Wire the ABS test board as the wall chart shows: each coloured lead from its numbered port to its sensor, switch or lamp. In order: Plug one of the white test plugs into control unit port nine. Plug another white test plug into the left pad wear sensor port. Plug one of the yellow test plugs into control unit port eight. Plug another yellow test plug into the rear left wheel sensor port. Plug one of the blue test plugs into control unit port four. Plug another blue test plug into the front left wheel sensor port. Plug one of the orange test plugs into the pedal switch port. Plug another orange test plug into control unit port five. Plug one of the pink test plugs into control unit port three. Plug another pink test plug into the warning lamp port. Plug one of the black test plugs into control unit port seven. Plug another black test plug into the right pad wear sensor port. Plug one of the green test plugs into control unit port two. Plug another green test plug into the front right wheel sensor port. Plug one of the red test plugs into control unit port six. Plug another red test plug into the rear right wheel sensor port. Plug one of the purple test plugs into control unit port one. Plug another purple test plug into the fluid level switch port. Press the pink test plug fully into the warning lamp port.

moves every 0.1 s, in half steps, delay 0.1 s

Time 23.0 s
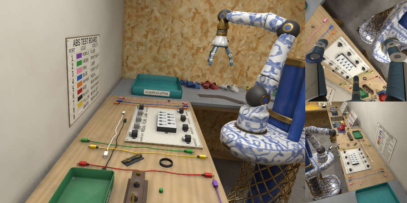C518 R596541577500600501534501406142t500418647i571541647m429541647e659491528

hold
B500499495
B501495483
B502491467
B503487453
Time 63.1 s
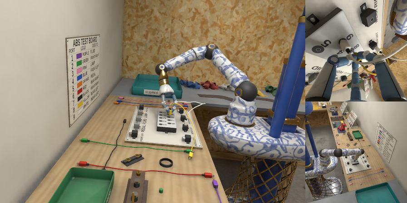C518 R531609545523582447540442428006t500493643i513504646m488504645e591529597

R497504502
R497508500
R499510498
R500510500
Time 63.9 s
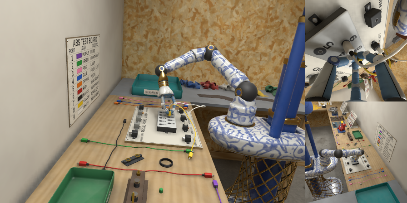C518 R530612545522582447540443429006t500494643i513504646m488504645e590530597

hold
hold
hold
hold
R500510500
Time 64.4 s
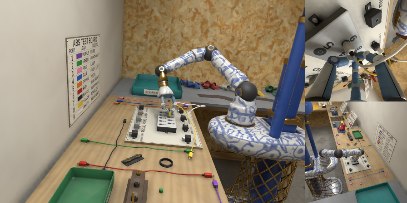C518 R530612545522582447540443429005t500494643i513504646m488504645e590531597

R501520502
R500526500
R500528500
hold
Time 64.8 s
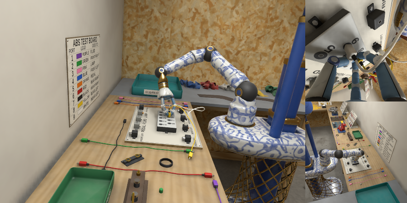C518 R530614545522581446540442429004t500496641i512506646m488505645e589532598

hold
R500508497
R500500497
hold
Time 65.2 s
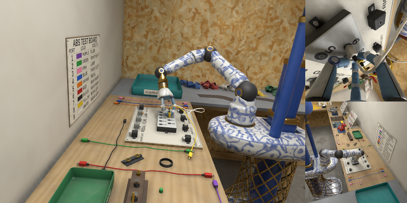C518 R530614545522582447540442429004t500496642i512505646m487504645e589532598

R502502499
hold
hold
R500500500
hold
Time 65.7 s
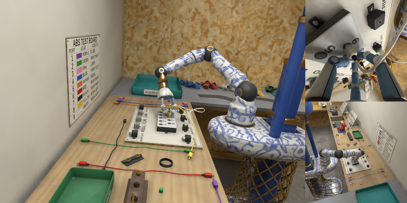C518 R530614545522582447540443429004t500496642i512505646m487503645e589532598

hold
hold
hold
R500500500
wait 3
Rt500512493i474487481m526489482
Rt500503498i484493490m516494490
Rt500490503i498501498m502503499
Rt500484504i506505501m494507501
Rt500483504i506506501m494508501
Rt500490502i506506501m494508501
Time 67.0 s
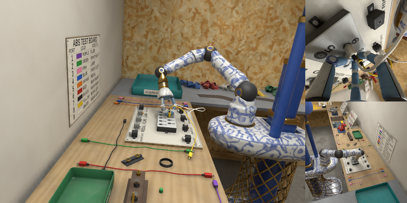C518 R530614545522582447540443429016t500486644i515508646m484507646e589532598

Rt500491503i503503500m497503500
Rt500491504i501500500m499500500
Rt500490504m501499500
Rt500489504i499499500
R498496504503500500500t500488505
